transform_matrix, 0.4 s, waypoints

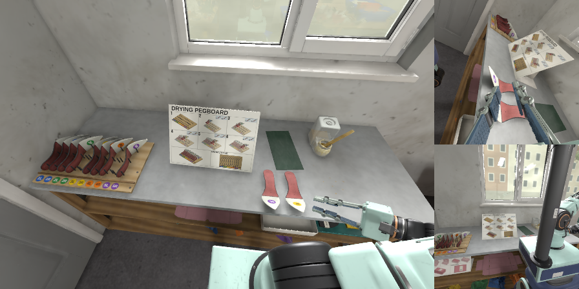R 290 -200 138, 41 83 -38, 64 3 76, 28. Base. Head 6 49. Camera -2 142 761, 66 7 -75, 10 -99 0
matrix: -0.646 0.644 0.410 0.290 0.556 0.028 0.831 -0.200 0.523 0.765 -0.376 0.138; gripper: 0.028
base: 0.000 0.000 0.000
head: 0.101 0.852

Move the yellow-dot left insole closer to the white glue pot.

matrix: -0.646 0.643 0.411 0.290 0.556 0.029 0.830 -0.199 0.523 0.765 -0.376 0.138
base: 0.001 -0.025 0.000
head: 0.098 0.850
